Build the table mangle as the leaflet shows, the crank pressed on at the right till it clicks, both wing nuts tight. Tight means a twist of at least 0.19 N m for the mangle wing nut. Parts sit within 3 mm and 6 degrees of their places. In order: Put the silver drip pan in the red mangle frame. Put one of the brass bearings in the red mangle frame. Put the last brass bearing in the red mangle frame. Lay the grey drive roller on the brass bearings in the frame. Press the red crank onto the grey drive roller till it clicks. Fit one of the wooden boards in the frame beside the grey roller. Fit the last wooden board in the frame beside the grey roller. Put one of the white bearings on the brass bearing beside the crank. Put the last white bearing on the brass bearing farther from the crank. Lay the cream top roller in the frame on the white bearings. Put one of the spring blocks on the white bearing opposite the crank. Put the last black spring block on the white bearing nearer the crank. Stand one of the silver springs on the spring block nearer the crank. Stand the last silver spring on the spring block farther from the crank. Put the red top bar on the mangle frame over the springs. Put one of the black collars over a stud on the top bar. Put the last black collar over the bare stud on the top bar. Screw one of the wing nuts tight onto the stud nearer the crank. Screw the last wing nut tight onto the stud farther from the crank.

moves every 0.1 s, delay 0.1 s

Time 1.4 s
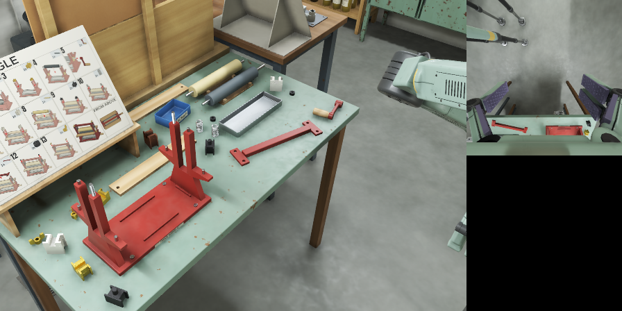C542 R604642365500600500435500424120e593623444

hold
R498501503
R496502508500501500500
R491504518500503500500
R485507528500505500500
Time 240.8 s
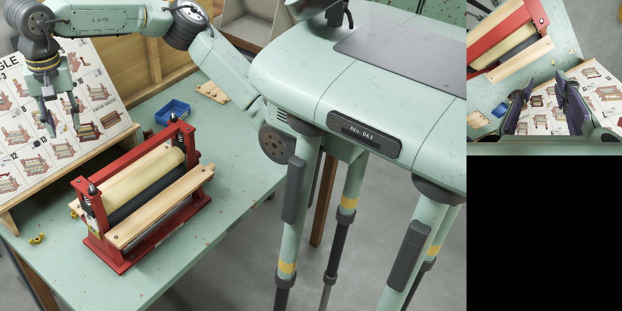C542 R411653440500600500405500467040e474622498

R495534500500512500500
R493545500500515500500
R492550499500517500500
R492552499500517500500
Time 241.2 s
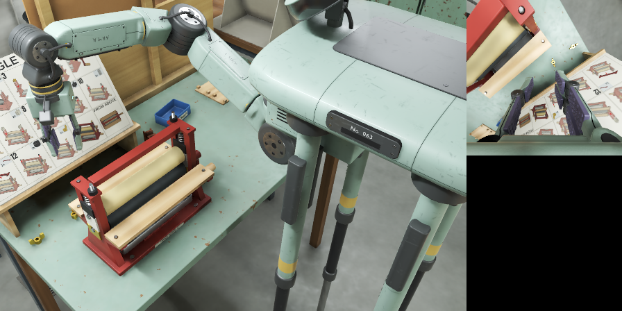C542 R408671440500600500401500488040e472628501

R492554499500518500500
R492554500500518501500
R493554499499518501500
R492553499499518500500
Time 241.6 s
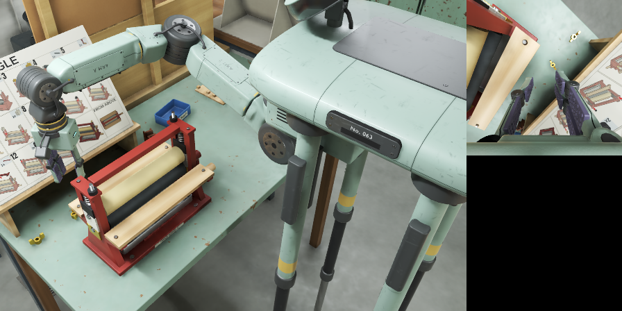C542 R405694440500600500401500514040e469636503

R492552499500518500500
R493546500500516501500
R495540499500513501500
R496527500500509500500
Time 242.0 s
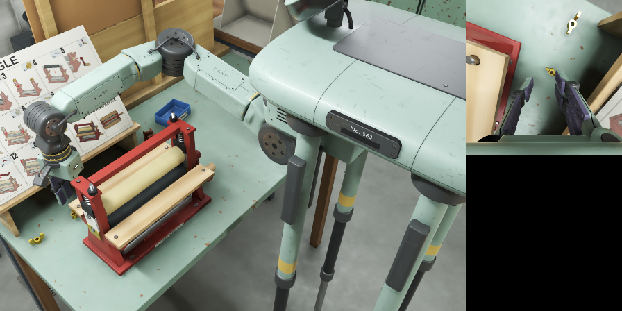C542 R402714439500600500407500537040e466644503

R497517500500506500500
R498507500
R500502500
hold
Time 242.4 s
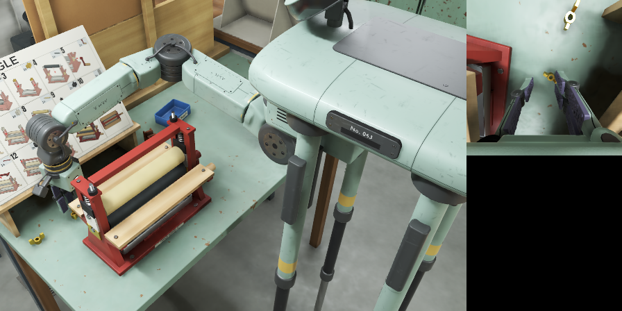C542 R402719439500600500409500542040e465646503

hold
R500500500500500500530
hold
hold
hold
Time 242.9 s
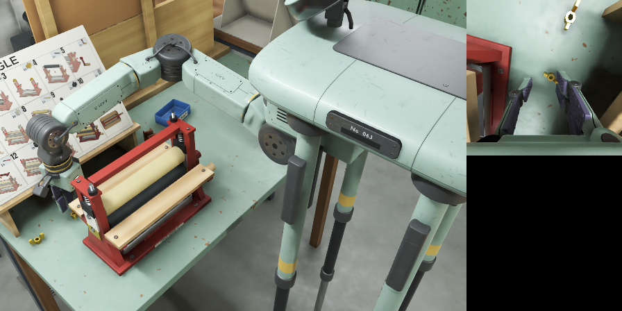C542 R402719439500600500409500541052e465646503

hold
hold
hold
R500502500500497500500
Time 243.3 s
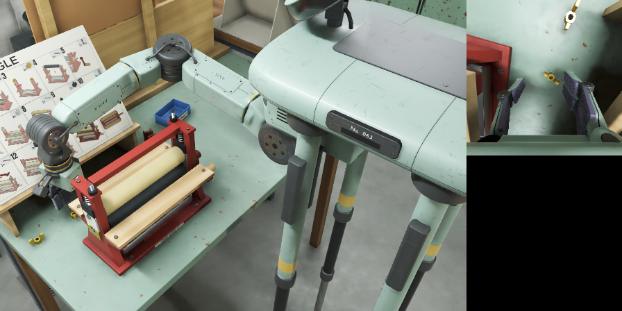C542 R402719439500600500409500541070e465646503

R501503500500494501500
R501504500500492501500
R501504500500492500500
R501505500500495500500
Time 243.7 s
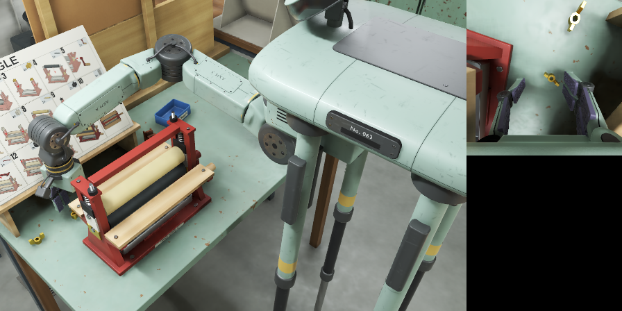C542 R402720439500600500406499533070e465648503

R500505500
R500506500
R500508499
R500510499
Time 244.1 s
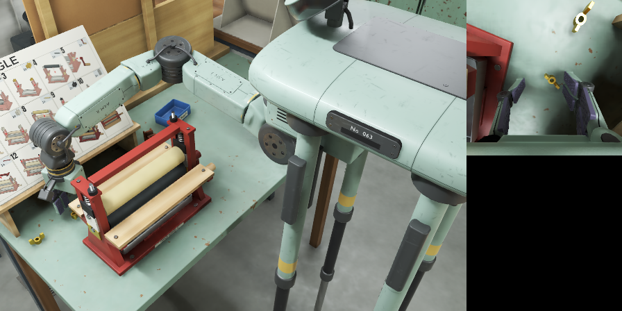C542 R402723439499600500405499530070e465649503

R500510500
R500508501
R500505500
hold
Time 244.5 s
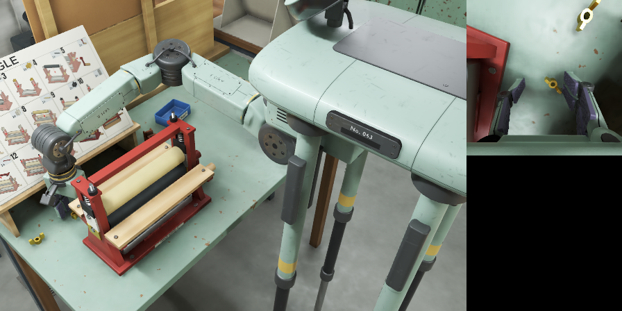C542 R402726439500600500405500530070e464651503

R500501500
R500500500500500500460
R500500500500500500460
R500500500500499500460
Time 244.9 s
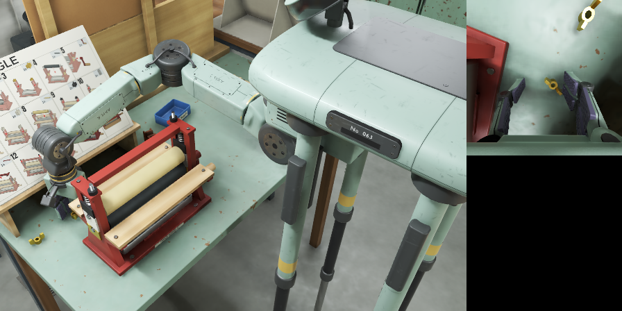C542 R402727439500600500405500530065e464651503

R500500500500500500460
R500500500500500500460
R500500500500500500460
R500500500500500500461
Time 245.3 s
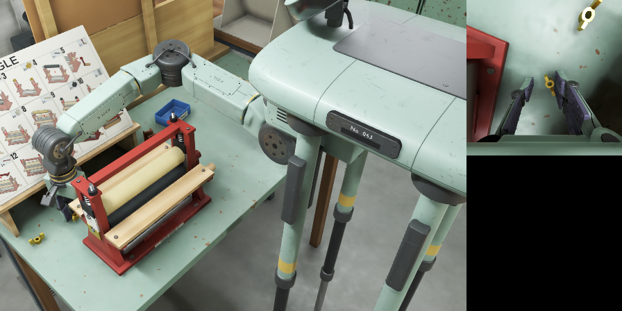C542 R402727439500600500405499530031e464651503

hold
hold
hold
hold
